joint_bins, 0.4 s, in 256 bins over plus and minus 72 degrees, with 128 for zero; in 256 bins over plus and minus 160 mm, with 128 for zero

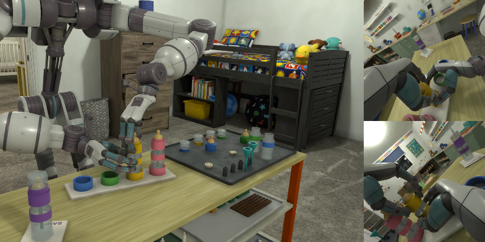R joints 41 45 -70 113 130 53 -2, 616 -62 75, 64 73 -25, 75 -66 0, 42, tips 22 26 153, 30 89 154, 6 89 154. L joints 101 35 -106 109 60 -38 24, 615 -59 131, 0 1 -100, -46 89 1, 37, tips 22 -28 153, 30 -84 155, 5 -87 154. Torso joints 499. Base. Camera 1442 -705 509, -66 70 -27, 72 69 4

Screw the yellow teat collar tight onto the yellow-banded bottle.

128 128 128 128 128 128 128 59 128 128 128 128 128 128 128 128 128 133 124 124 116 186 131 48 48 128 128 128 128 128 128 128 128 128 128 128 128 128
